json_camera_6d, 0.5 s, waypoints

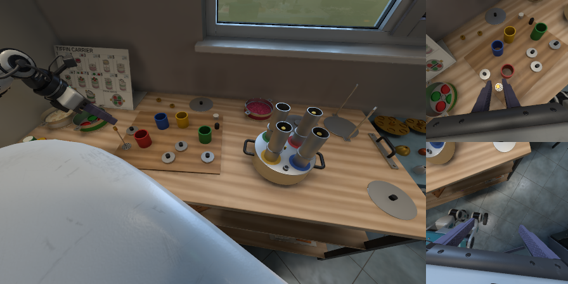R 400 259 109, 0 66 75, 81 44 -39, 128. L -383 -87 593, 28 34 90, 78 47 -42, 30. Base. Head 36 49. Camera 558, 0 -66 -75
{"right": {"position": [0.400, 0.259, 0.109], "rotation": [0.590, -0.607, 0.533, 0.808, 0.443, -0.390], "gripper": 0.128}, "left": {"position": [-0.383, -0.087, 0.593], "rotation": [0.561, -0.816, 0.137, 0.780, 0.466, -0.417], "gripper": 0.030}, "base": [0.000, 0.000, 0.000], "head": [0.630, 0.849]}

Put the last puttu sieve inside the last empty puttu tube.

{"right": {"position": [0.400, 0.259, 0.109], "rotation": [0.590, -0.607, 0.533, 0.808, 0.443, -0.390], "gripper": 0.128}, "left": {"position": [-0.384, -0.066, 0.616], "rotation": [0.561, -0.816, 0.137, 0.780, 0.466, -0.417], "gripper": 0.030}, "base": [0.000, 0.000, 0.000], "head": [0.629, 0.849]}
